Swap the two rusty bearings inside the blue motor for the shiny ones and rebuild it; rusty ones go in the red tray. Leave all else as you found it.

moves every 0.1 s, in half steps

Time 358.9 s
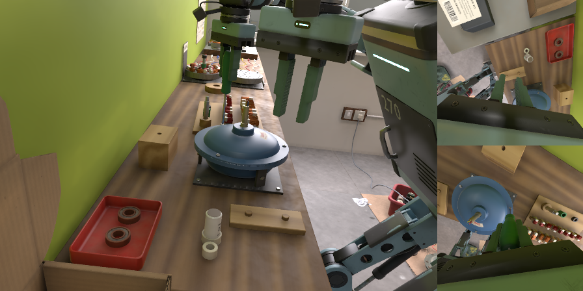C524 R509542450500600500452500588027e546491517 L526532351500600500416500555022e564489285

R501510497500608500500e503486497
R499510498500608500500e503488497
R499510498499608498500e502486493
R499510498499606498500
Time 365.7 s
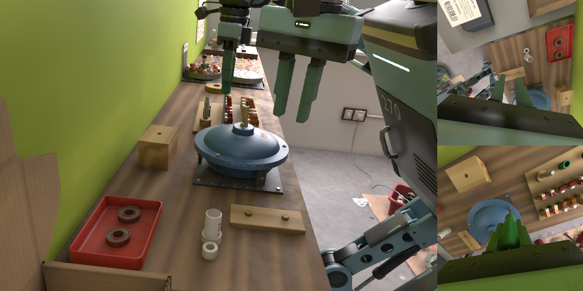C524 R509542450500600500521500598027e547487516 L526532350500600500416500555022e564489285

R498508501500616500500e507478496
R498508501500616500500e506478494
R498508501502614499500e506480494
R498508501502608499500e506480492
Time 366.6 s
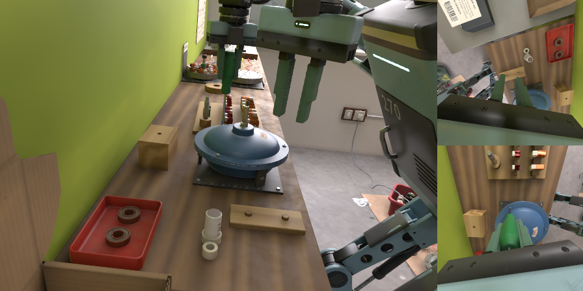C524 R508542449500600499598500521027e549481515 L526532351500600500416500555022e564489285

R499488503502494499500
R501478502503456501500
R502476499501414502500
R502480499500394500500
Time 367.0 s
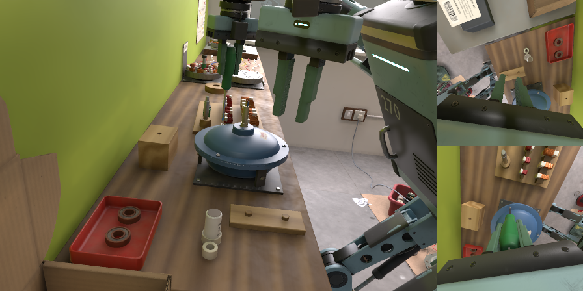C524 R508539450500600500591500542027e549481515 L525532351500600500416500555022e564489285

R502484499500392500500
R502484499500392500500e497510503
R502484499500390500500e497510503
R501490502500392500500e494514502
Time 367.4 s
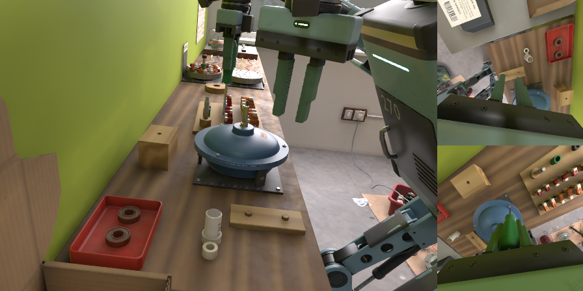C524 R509535450500600500523500597027e548484516 L525532351500600500416500555022e564489285

R499496503498392501500e496518506
R499500503498392501500
R499500503500390500500
R500500500500390500500
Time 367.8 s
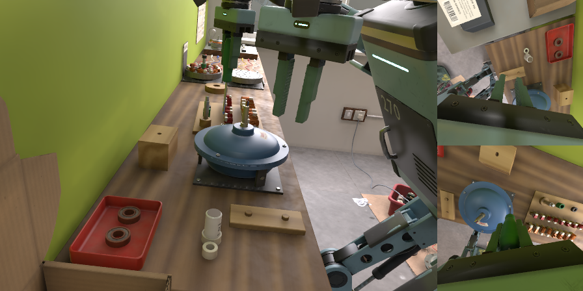C524 R509535450500600500446500584027e547489517 L525532351500600500416500555022e564489285

R500500500500390500500e493514498
R498500501500390500500
R498500501498390501500
R498502501500390500500e496514501
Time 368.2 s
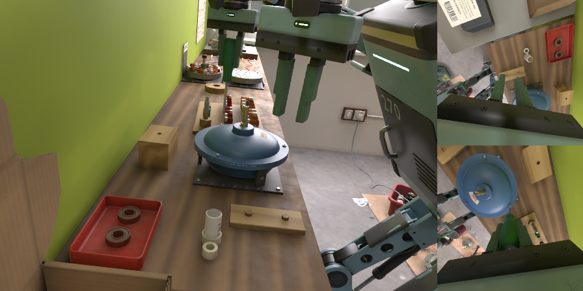C524 R508535450500600500402500518027e545493517 L526532351500600500416500555022e564489285

R498500501500390500500
R497500499500392500500
R497500499498390501500
R497500499498390501500e495512497
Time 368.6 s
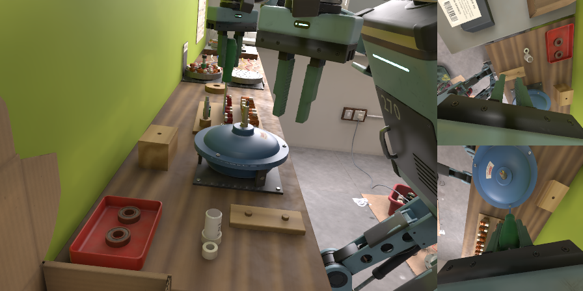C524 R508535450500600500419500441027e544496516 L526532351500600500416500555022e564489285

R499500498500392500500
R501498497500392500500
R501500497500392500500
R499500498501404502500e499500498
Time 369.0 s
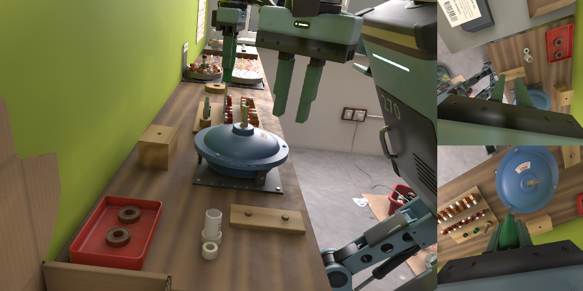C524 R508535450500600500486500401027e543499516 L526532351500600500416500555022e564489285

R499500498500422500500e504484501
R500498500500448500500
R500498500498472501500
R500502500500488500500
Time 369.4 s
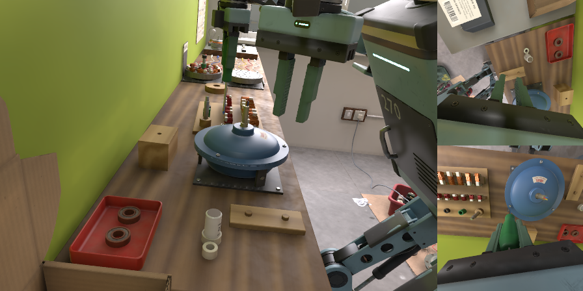C524 R508535450500600500527500404027e544497516 L526532351500600500416500555022e564489285

R500500500500496500500
hold
hold
R500524500500510500500e501504504
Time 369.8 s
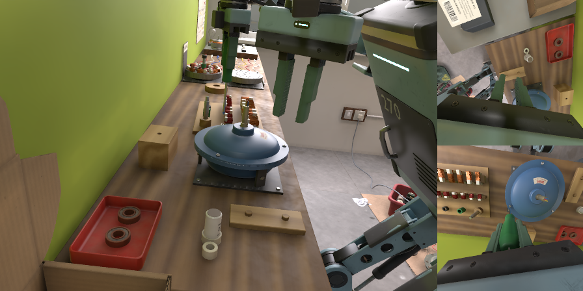C524 R508535450500600500529500404027e544497516 L526532351500600500416500555022e564489285

R500546500500518500500
R500542500500514500500
R500522500
R500510500500506500500
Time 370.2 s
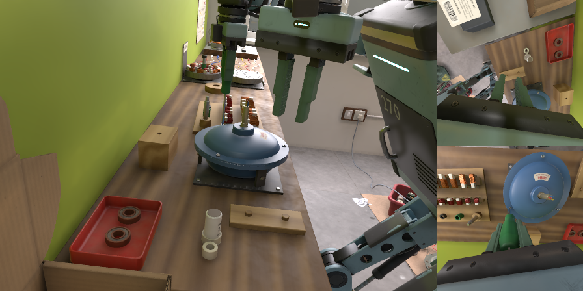C524 R508542450500600500520500402027e544500517 L525532351500600500416500555022e564489285

R500508500500518500500
R499508503500554500500
R499508503500592500500
R499508503500610500500e506486504
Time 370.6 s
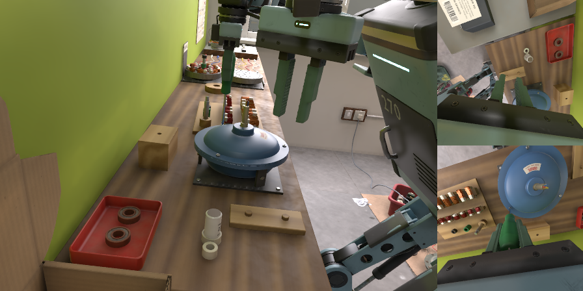C524 R508542450500600500493500400027e544500517 L526532351500600500416500555022e564489285

R501508502500616500500e504484501
R501508502500616500500e506488504
R501508502499616498500e502492499
R501508502499616498500e505488503
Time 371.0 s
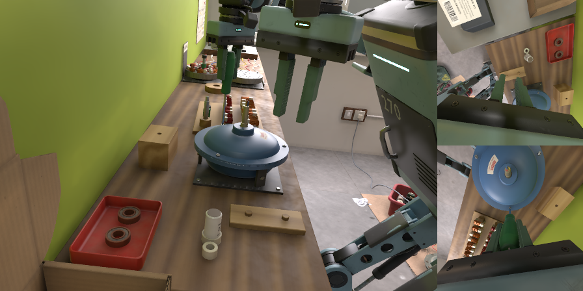C524 R508542450500600500415500448027e545496517 L526532351500600500416500555022e564489285

R502508499500616500500e504486501
R502508499500614500500e505488503
R502508499500616500500e504486499
R500508500499616498500e504486499
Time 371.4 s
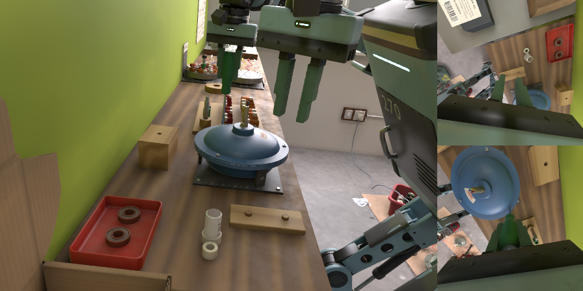C524 R508542450500600500404500529027e546493517 L526532351500600500416500555022e564489285

R500508500499616498500e504486499
R499508498500616500500e504488499
R499508498500616500500e503486495
R499508498500616500500e505482496
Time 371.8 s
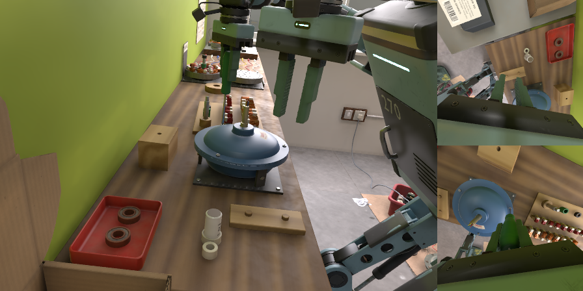C524 R509542450500600500459500591027e547489517 L526532351500600500416500555022e564489285

R500508500500614500500
R500508500500616500500
R497508499500616500500
R497508499502614499500e506478492
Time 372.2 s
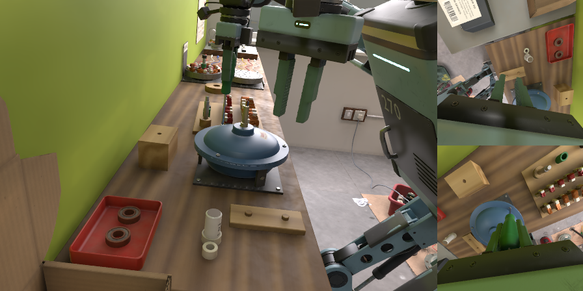C524 R509542450500600499541500591027e548486516 L526532351500600500416500555022e564489285

R498508501502616499500e506478492
R498508501502616499500e509476495
R498508501500608500500
R499508503502568499500
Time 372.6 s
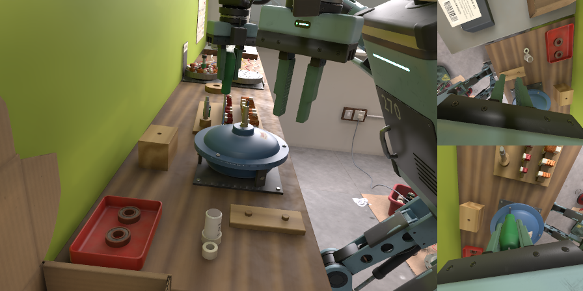C524 R509542449500600499595500532027e550480514 L526531351500600500416500555022e564489285

R499508503502528499500
hold
hold
R501498502
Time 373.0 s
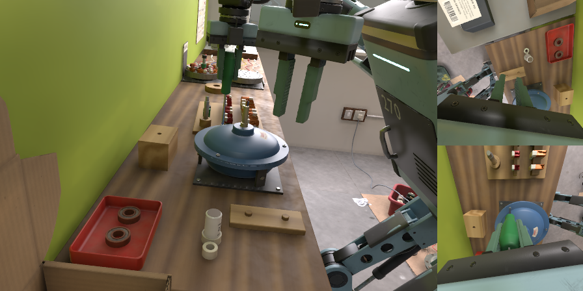C524 R508542449500600499598500520027e550480514 L526532350500600500416500555022e564489285

R501486502500492500500
R501478502501454502500
R500478500501414502500
R502482499502396499500
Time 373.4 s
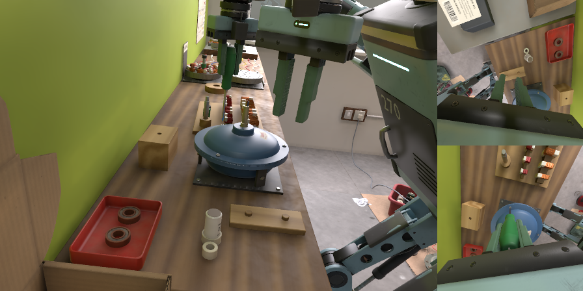C524 R509539450500600500586500551027e550481515 L526532351500600500416500555022e564489285

R500482500500392500500e496510501
R500482500500392500500e497510503
R501482502500390500500e495514504
R501490502500390500500e495514504
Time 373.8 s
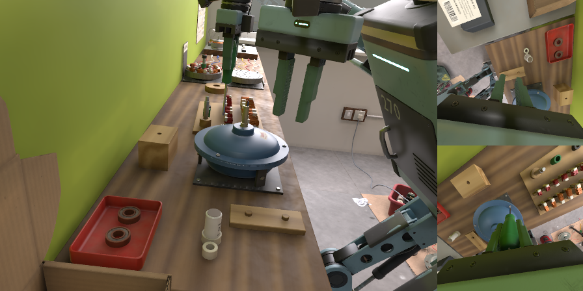C524 R509535450500600500533500594027e549483515 L525531351500600500416500555022e564489285

R501498502500392500500
R498500501498390501500
R498500501498390501500
R499500503500390500500e495518504
